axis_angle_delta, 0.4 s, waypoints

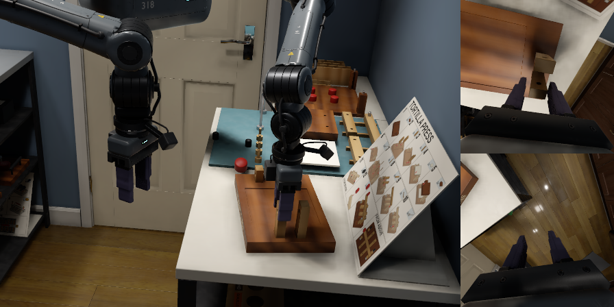R 401 -330 199, 0 0 -100, 34 -94 0, 44. L 523 -27 97, 0 1 -100, 79 -62 0, 44. Base. Camera 1200 -865 759, -64 63 -45, 68 73 5

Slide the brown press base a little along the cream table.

right position: 0.0 0.0 0.0
left position: -0.1 1.1 4.5; rotation: 0.76 0.61 -0.20 0.1
base: 0.0 0.0 0.0
